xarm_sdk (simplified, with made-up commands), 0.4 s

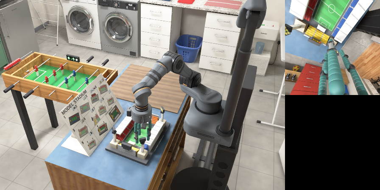R 330 339 146, 0 0 -100, -31 -95 0, 54. Base. Camera -65 1269 1173, 31 -74 -60, -92 -39 1
arm.set_servo_cartesian([329.8, 339.3, 146.3, 179.9, 0.2, -17.8])
arm.set_gripper_position(358)
base.move(0.0, 0.0, 0.0)

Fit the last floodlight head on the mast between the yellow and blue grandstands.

arm.set_servo_cartesian([329.8, 339.4, 149.4, 179.9, 0.2, -17.8])
arm.set_gripper_position(342)
base.move(0.1, 0.1, 0.0)
